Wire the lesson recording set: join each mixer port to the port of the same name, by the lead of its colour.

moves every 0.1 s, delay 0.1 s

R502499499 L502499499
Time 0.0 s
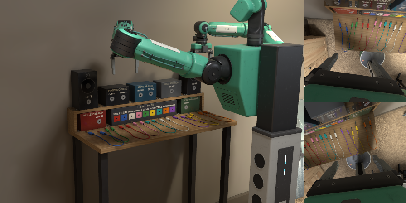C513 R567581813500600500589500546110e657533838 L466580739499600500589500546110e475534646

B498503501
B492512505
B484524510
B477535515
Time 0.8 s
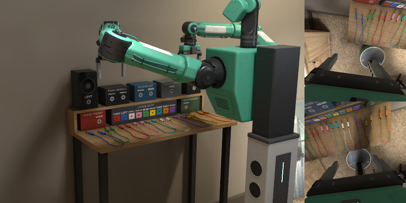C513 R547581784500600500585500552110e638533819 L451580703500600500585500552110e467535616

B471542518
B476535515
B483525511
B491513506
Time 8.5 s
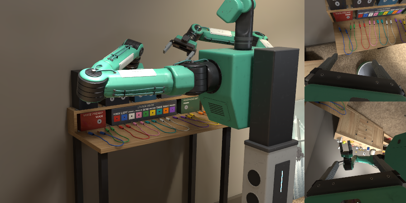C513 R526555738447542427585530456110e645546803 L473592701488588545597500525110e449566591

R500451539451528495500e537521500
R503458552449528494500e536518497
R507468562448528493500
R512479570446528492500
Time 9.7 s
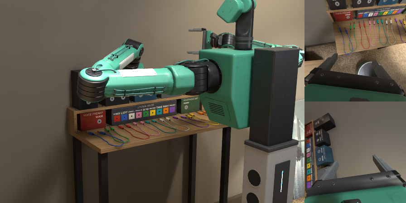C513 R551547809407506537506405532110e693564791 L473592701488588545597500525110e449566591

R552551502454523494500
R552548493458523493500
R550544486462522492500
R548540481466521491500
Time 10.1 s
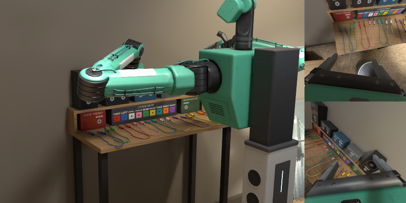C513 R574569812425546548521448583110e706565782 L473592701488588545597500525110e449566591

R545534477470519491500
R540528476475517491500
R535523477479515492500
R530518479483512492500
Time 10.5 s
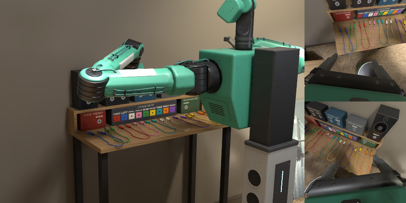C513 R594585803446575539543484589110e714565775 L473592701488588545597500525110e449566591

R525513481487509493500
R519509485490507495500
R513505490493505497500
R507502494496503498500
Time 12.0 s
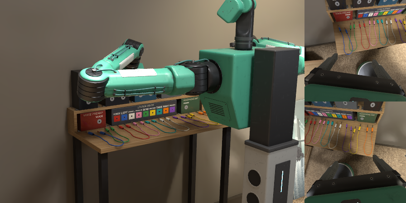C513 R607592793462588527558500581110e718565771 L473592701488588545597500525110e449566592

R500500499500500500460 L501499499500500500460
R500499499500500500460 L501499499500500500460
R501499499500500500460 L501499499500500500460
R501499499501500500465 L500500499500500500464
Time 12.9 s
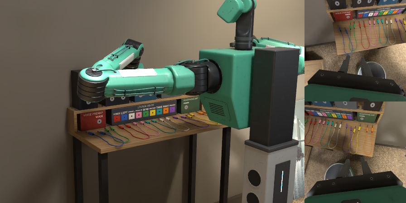C513 R607592793462588527558500581034e718565771 L473592701488588545597500525034e449566592

hold
hold
hold
L500499499
hold
L500500499
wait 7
R487506501501501501503
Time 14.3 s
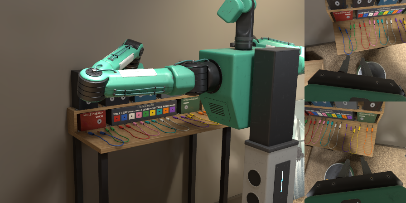C513 R607592793462588527558500581034e718565771 L473592701488588545597500525034e449566591

R472513504501502501500e474507527 Le499500501
R462518506501504501500
R456520507502504502500
R454520506503504502500
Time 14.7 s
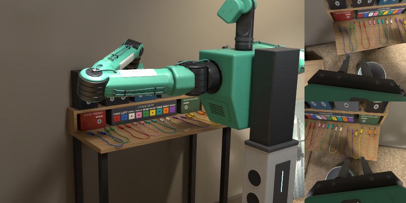C513 R594599795462587530561500579037e708568780 L473592701488589545597500525034e449566591

R455521505502504502500
R455521506502504502500
R456521507503504502500
R455521507503505502500
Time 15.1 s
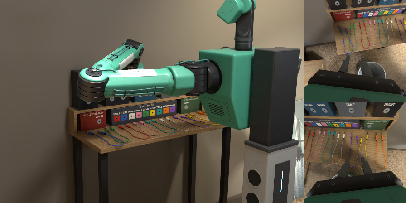C513 R573608799461585535566499575037e688574794 L473592701488588545597500525034e449566591

R455521507502505502500
R455522506502504503500
R455521507503504503500
R456521507502504502500e454513506
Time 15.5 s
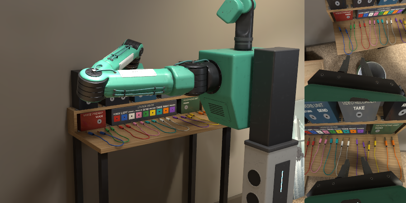C513 R552618802461583540571499570037e666581801 L473593701488588545597500525034e449566591

R456520507502504502500e455511504
R455521507503504502500 L501499499
R456521507503504502500
R456520508502504502500
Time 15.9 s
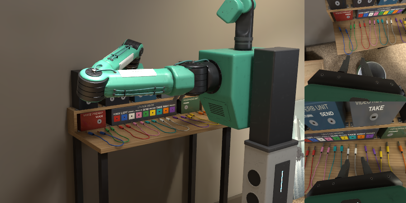C513 R532628805462581545575499566037e646587803 L472592701488588545597500525034e449566591

R456520508502504503500
R456521508502504503500
R457520508503504502500e457510489
R463517507502504502500e462507489
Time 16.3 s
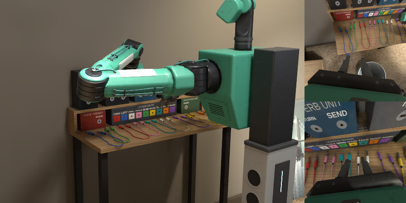C513 R511638808462578550580500561037e626594800 L472592701488588545597500525034e449566591

R473513505502503502500e471507490
R486508503
R497502502
R502500501
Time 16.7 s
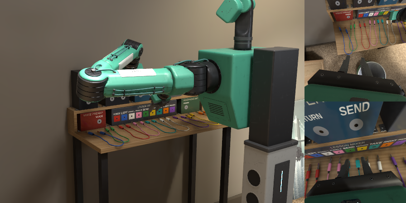C513 R501643810463576553582500558037e614597796 L472593701489588545597500525034e449566591

hold
hold
hold
hold
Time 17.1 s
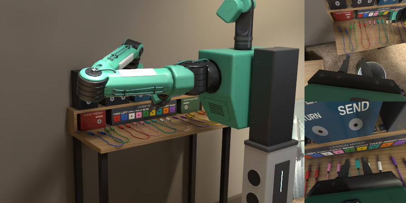C513 R501643810463576553582500558037e614597796 L472592701489588545597500525034e449565591

hold
R503499501
hold
hold
hold
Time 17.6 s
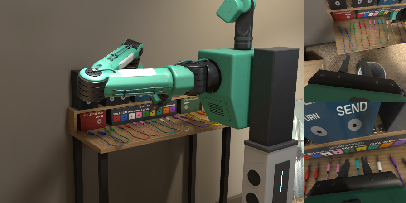C513 R501643810463576553582500558037e614597796 L472592701489588545597500525034e449566591

R502508499
R504518499500501500500
R504524499
R503526500500501500500
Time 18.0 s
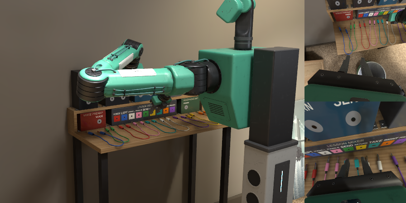C513 R502647810463576553582500557037e614599796 L472592701489588545597500525034e449566591

R503522500e498509496
R502516499e499505498
R502508499
R502503499
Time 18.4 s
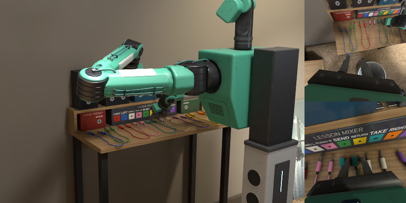C513 R502657810464576553582500557037e614603794 L472592701489588545597500525034e449566591

R501500500
hold
hold
hold
R501499500500500500463
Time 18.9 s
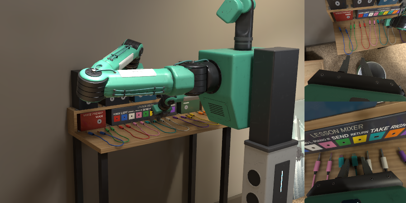C513 R502658810464576553582500557036e614604794 L472592701488588545597500525034e449566591

hold
hold
hold
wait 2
R502498498
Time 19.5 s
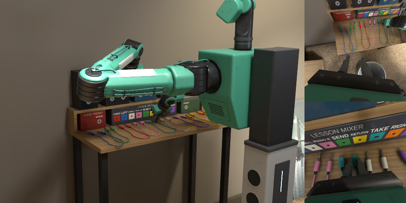C513 R502658810464576553582499557016e614604794 L472592701489588545597500525034e449566591

R508491490
R514482483
R517470482
R519466486e512486508
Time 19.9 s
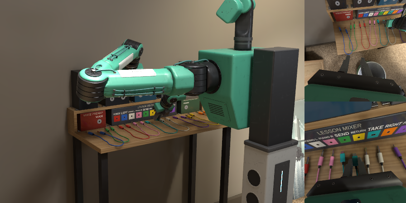C513 R506653805464576553582500557016e617603795 L472592701489588545597500525034e449566591

R525483503e521491508
R531504519e531498507
R529514523e530502505
R522513519e522503502
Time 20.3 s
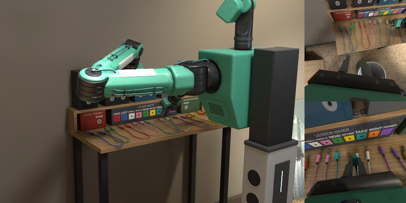C513 R517649808464576553582499557016e627600798 L472592701489588545597500525034e449566591

R511507510e509503500
R503501503e502500500
R500499501
hold
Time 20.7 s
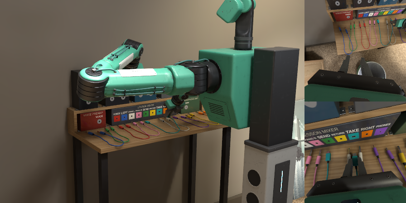C513 R521651812464576553582499557016e633601799 L472592701488588545597500525034e449566591

hold
hold
R496496510
R491494521
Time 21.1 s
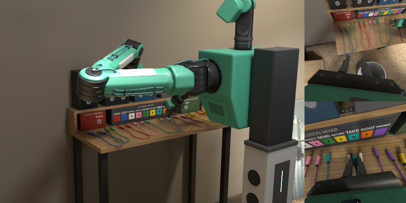C513 R521651813464576553582499557016e632600799 L472592701489588545597500525034e449565591

R488494525499500501500
R488495523
R491496518
R494497512e493494501
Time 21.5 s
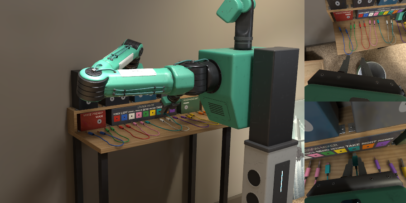C513 R515649823464577553582500557016e629599799 L472592701489588545597500525034e449565591

R496498508e494497500
R498499506e495500499
Re497499500
R500500502
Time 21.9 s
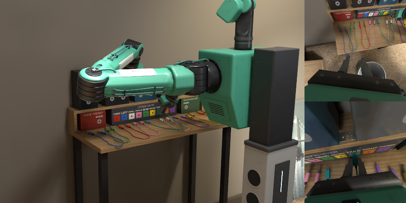C513 R513649826463577553582500557016e627598799 L473592701488588545597500525034e449565591

hold
hold
R499500503
R498500504
hold
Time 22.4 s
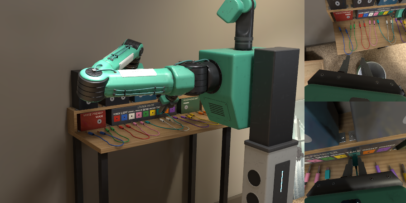C513 R513649827464577553583500556016e626597799 L473592701488588545597500525034e449566591

R499500503
R499500503501499501500
hold
hold
R497500505
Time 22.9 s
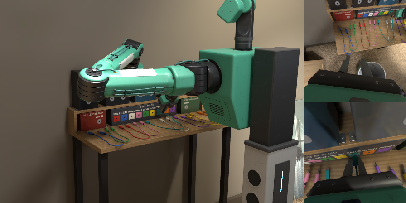C513 R513649827464577552582500557016e626597799 L473592701488588545597500525034e449566591

R496500508
R495500509
R494500510
hold
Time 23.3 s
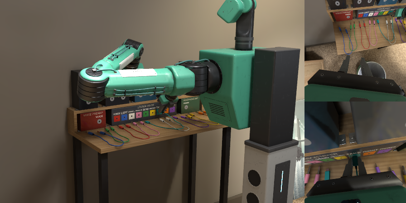C513 R512649828464577552582500557016e625597799 L473592700488588545597500525034e449566591

hold
hold
R499500504
R502500499
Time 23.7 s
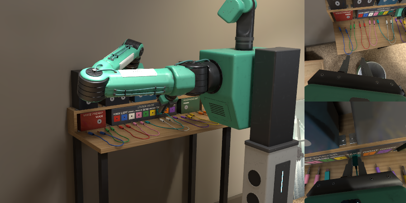C513 R512649828464578552582500557016e625597799 L473592700488588545597500525034e449566591

hold
R502499498
hold
hold
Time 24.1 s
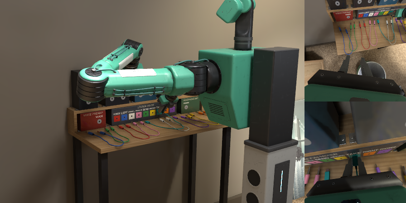C513 R512649828463576553582500557016e626597799 L472593701489588545597500525034e449566591

R501499499500500500520
hold
R502499499
hold
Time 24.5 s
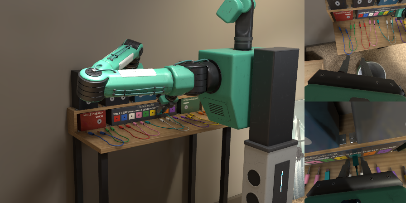C513 R512649828463576553582500557036e626598799 L472592701489588545597500525034e449566591

R503498498
R507487491
R509477483
R496477473
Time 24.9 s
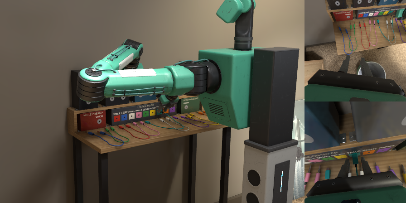C513 R514647826463576553582500557036e627597799 L472593701489588545597500525034e449566591

R479483467e474493497
R465493467500499499500
R459502470
R463505474
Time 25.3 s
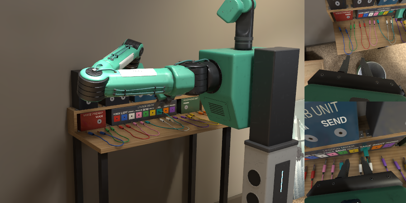C513 R506640813463577553582500557036e618595798 L473592701488588545597500525034e449566591

R471503480
R485501489
R497501496
Re500499500
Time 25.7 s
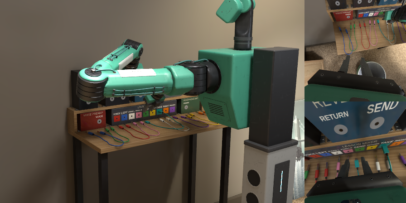C513 R492642804463577553582499558036e605597793 L472593701489588545597500525034e449566591

hold
R501499500
hold
hold
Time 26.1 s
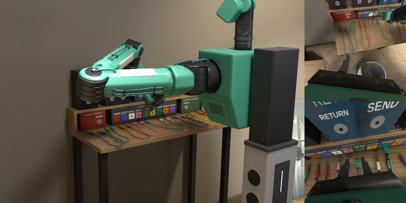C513 R492642804463577553582500558036e605597793 L472592701488588545597500525034e449565591

hold
R502509500
R502519499
R502526499
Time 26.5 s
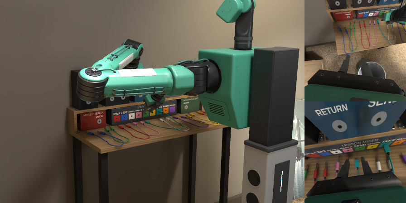C513 R493646804463577552582500558036e605597793 L472592701488588545597500525034e449565591

R502526500e499512495
R502524499e498509496
R502517499
R502509499
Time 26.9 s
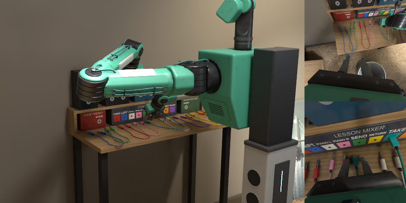C513 R493657804463577553582500558036e605603791 L472592701489588545597500525034e449566591

R502503500
R501500500
R501500500500501500500
hold
